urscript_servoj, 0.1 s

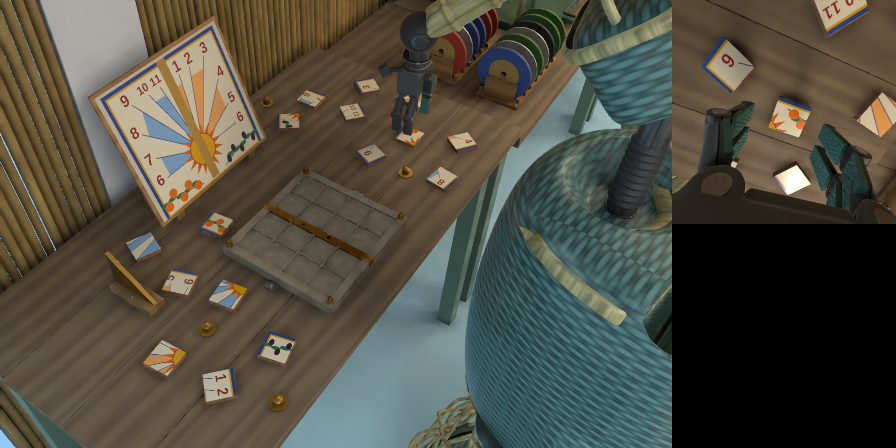R joints 136 46 22 114 -69 -52 27, 660 -350 75, -1 0 -100, 26 -97 -1, 82. Torso joints 651. Base. Camera -109 682 1095, 47 -48 -74, -71 -71 0
servoj([2.3698, 0.8012, 0.3882, 1.9882, -1.2067, -0.9127, 0.4699])
rq_move(69)
set_torso([0.651])
set_base([0.000, 0.000, 0.0000])

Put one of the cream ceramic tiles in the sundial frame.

servoj([2.3444, 0.7933, 0.3673, 1.9765, -1.2284, -0.8747, 0.5310])
set_base([0.000, 0.000, -0.0007])
